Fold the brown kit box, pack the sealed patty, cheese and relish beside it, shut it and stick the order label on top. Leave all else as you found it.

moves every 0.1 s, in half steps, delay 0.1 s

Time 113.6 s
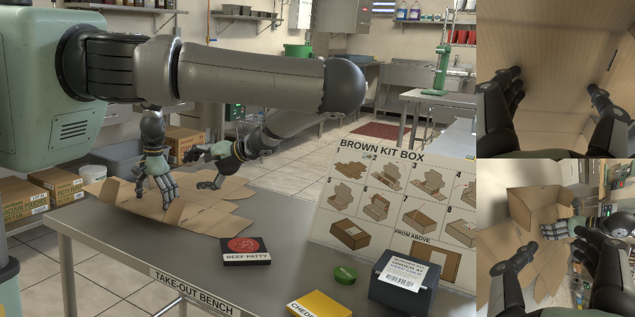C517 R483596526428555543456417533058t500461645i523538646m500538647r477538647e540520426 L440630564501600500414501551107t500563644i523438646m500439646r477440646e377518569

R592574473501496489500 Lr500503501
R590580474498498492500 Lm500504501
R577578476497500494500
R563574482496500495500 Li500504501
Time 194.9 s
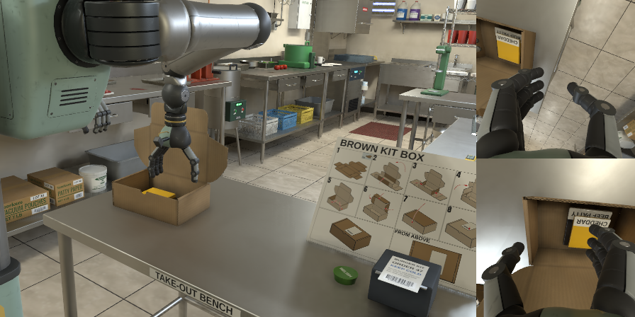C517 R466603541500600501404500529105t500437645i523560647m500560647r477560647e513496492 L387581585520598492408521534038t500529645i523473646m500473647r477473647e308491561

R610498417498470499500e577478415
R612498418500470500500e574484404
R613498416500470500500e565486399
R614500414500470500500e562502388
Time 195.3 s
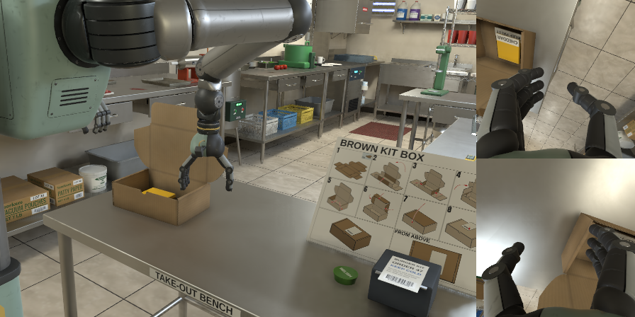C517 R490603523500600500400500507105t500437645i523560647m500560647r477560647e529492471 L386581586520598492408521534038t500529645i523473646m500473647r477473647e308491561

R614500414500470500500e553512383
R614500414499470497500e546522375
R610498417499470497500e533522383
R611502415500470500500
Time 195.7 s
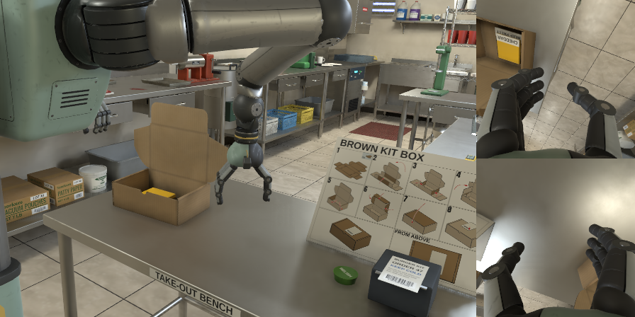C517 R514604505500600500401500484105t500437645i523560647m500560647r477560647e540495443 L387581585520598492408521534038t500529645i523473646m500473647r477473647e308491561

R609510419500470500500e512520397
R609518419499470497500e504526406
R612520418499470497500
R609522419501470498500
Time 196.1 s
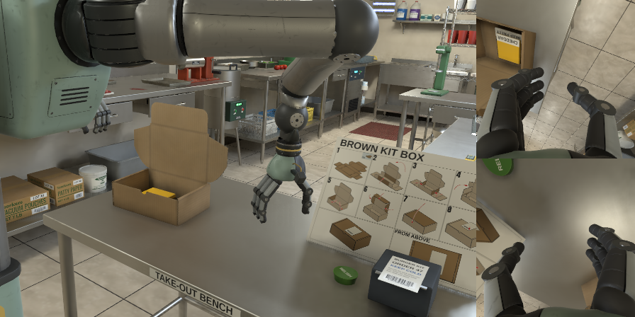C517 R538606487500600500407500463105t500437645i523560647m500560647r477560647e541500421 L387581585519598492408521534038t500529645i523473646m500473647r477473647e308491561

R609520419501470498500
R607522418498470499500
R607522418499468497500
R581516437501476498500
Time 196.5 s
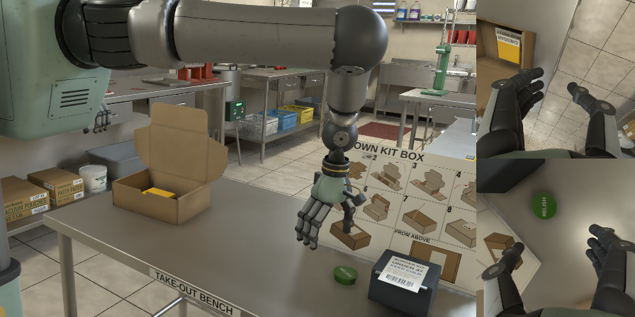C517 R562612469499600500418499443105t500437645i523560647m500560647r477560647e540503409 L387581585520598493408521534038t500529645i523473646m500473647r477473647e308491561

R541506468
hold
hold
hold
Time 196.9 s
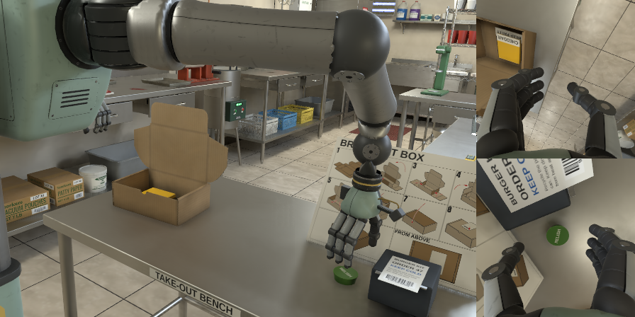C517 R570613462500600500422500437105t500437645i523560647m500560647r477560647e539503408 L387581585519598493408521534038t500529645i523473646m500473647r477473647e308491561

hold
hold
R497498501
hold
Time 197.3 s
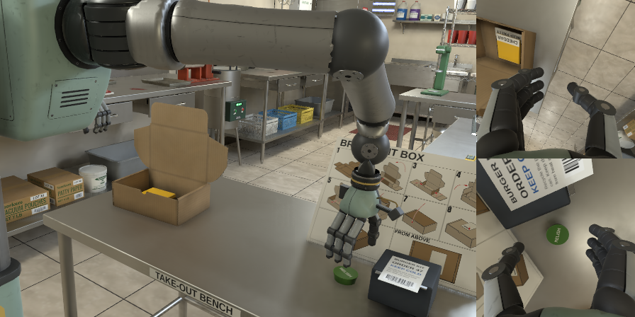C517 R570613463500600500422500437105t500437645i523560647m500560647r477560647e539503408 L387581585519598492408521534038t500529645i523473646m500473647r477473647e308491561

R496498500500498500500
hold
hold
R492520502t500502500i500498500m500498500r500499500
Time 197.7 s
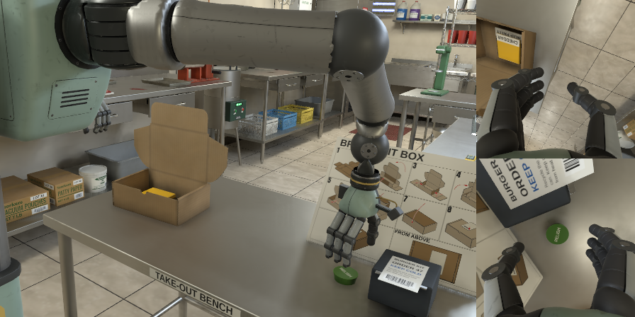C517 R570613463500600500423500436105t500437645i523560647m500560647r477560647e539503408 L387581585519598492408521534038t500529645i523473646m500473647r477473647e308491561

R484544507t500505500i500495500m500495500r500496500
R483554511t500508500i500491500m500491500r500492500e503524527
R485552510t500510500i500495500m500495500r500490500
R488548505t500508500i500495500m500495500r500496500
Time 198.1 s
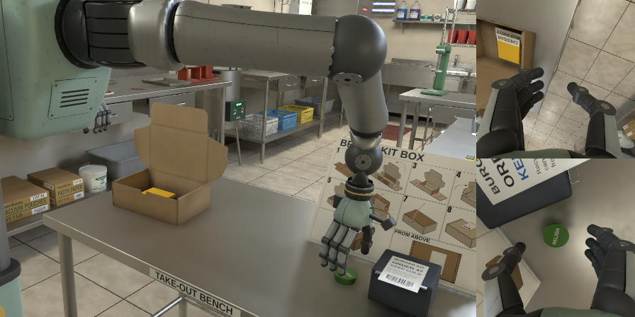C517 R567622465500600500423500436094t500442645i523554646m500554647r477555647e540507413 L387581585519598492408521534038t500529645i523473646m500473647r477473647e308491561

R493540501t500503500i500495500m500495500r500496500
R497532498t500499500r500497500
R498522499t500501500i500497500m500497500
Rt500503500
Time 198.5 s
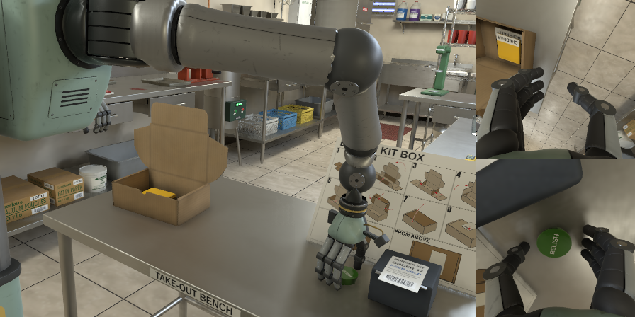C517 R566631465500600500423500436085t500446645i523550646m500550646r477550647e540510416 L387581585519598493408521534038t500529645i523473646m500473647r477473647e308491561

Rt500502500i500498500m500498500
Rt500506500i500496500m500496500r500496500
R500506500t500506500r500495500
Rt500508500i500493500m500494500r500494500
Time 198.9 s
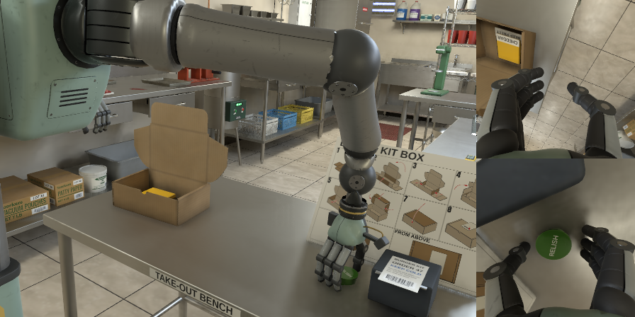C517 R566631465499600499423499436082t500449645i523549646m500549646r477550646e541510417 L387581585520598492408521534038t500529645i523473646m500473647r477473647e308491561

R500502500t500508500m500493500r500493500
R500500500t500508501i500493501m500493501
R501500498t500507500i500494500m500494500r500494500
Rt500506500i500494500m500494500r500495500
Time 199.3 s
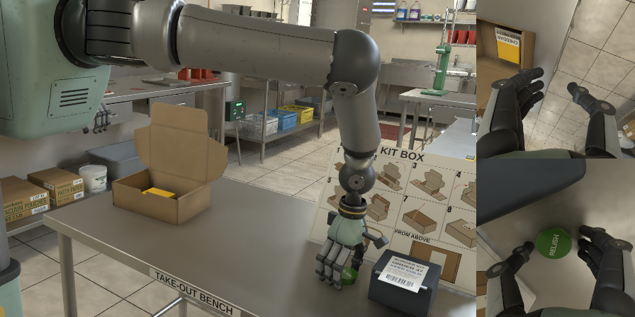C517 R566631465500600499423499436070t500456645i523544646m500544646r477543646e540510417 L387581585519598492408521534038t500529645i523473646m500473647r477473647e308491561

Ri500494500m500494500r500496500
Rt500507499i500492500m500492500r500494500
Rt500507499i500492500m500492500r500493500
Rt500507499i500492500m500492500r500493500
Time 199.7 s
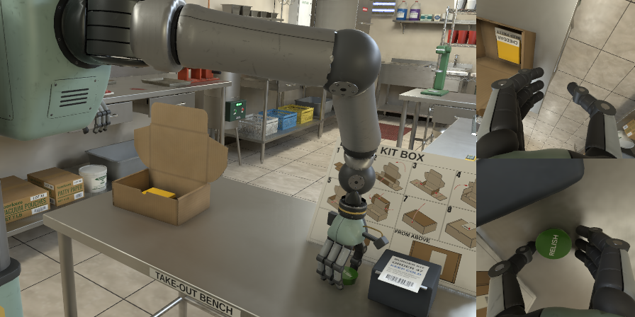C517 R566631465500600499423499436057t500462644i523538646m500538646r477538646e540510416 L387581585520598492408521534038t500529645i523473646m500473647r477473647e308491561

R500502500t500507500i500492500m500492500r500493500
Rt500506500i500492500m500493500r500494500
Rt500506500i500493500m500493500r500494500
Rt500506499i500494500m500491500r500494500
